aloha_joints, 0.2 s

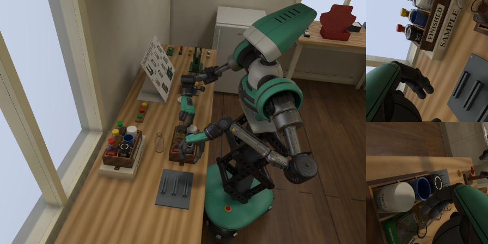R joints 43 26 -47 114 64 -77 -55, 415 36 127, 39 11 -91, -32 95 -2, 46, tips 15 16 124, 24 77 125, 6 77 126, -10 41 66, -22 40 59. L joints -13 69 21 138 49 -73 0, 421 338 193, 23 41 -88, -87 50 0, 38, tips 15 -20 124, 23 -73 125, 6 -73 125, -10 -40 66, -22 -39 59. Torso joints 300. Base. Camera 577 1094 1061, -11 -75 -66, -99 11 5
[-0.223, 1.197, 0.372, 2.407, 0.851, -1.268, -0.005, 0.40, 0.015, -0.020, 0.124, 0.023, -0.073, 0.125, 0.006, -0.073, 0.125, -0.010, -0.040, 0.066, -0.022, -0.039, 0.059, 0.748, 0.454, -0.814, 1.993, 1.112, -1.344, -0.955, 0.48, 0.015, 0.016, 0.124, 0.024, 0.077, 0.125, 0.006, 0.077, 0.126, -0.010, 0.041, 0.066, -0.022, 0.040, 0.059, 0.300, 0.000, 0.000, 0.000]

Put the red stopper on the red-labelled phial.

[-0.222, 1.198, 0.371, 2.407, 0.851, -1.268, -0.004, 0.40, 0.015, -0.020, 0.124, 0.023, -0.073, 0.125, 0.006, -0.073, 0.125, -0.010, -0.040, 0.065, -0.021, -0.039, 0.059, 0.807, 0.437, -0.756, 2.005, 1.153, -1.426, -0.911, 0.56, 0.015, 0.012, 0.124, 0.023, 0.081, 0.125, 0.007, 0.081, 0.125, -0.010, 0.040, 0.066, -0.021, 0.040, 0.059, 0.300, 0.000, 0.000, 0.000]
